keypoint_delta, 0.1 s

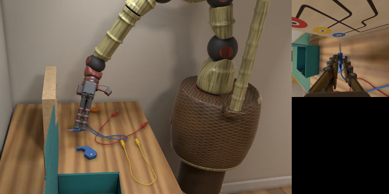R -196 649 1004, -9 71 -70, -18 68 71, 14. Camera 734, 5 44 90, 99 -10 0

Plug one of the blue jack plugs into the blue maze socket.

R494509490497508509502490490
